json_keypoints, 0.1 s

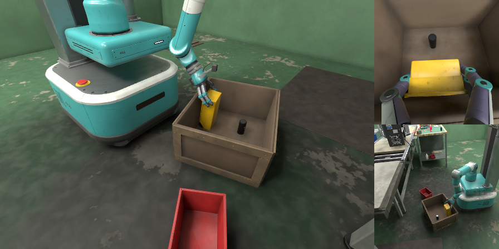R 386 192 151, 61 14 -78, 28 -96 4, 74, tips 0 -46 122, 10 43 123, -10 42 123. Camera 734 -357 540, -51 58 -63, 75 66 0
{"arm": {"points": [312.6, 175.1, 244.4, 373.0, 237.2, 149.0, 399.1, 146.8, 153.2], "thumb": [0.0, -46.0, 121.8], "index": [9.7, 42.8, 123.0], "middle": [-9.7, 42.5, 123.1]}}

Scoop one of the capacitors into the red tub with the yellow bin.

{"arm": {"points": [316.3, 152.5, 243.8, 376.0, 207.7, 147.1, 399.4, 132.1, 150.8], "thumb": [0.0, -13.2, 117.5], "index": [9.7, 14.9, 120.1], "middle": [-9.7, 14.8, 120.0]}}
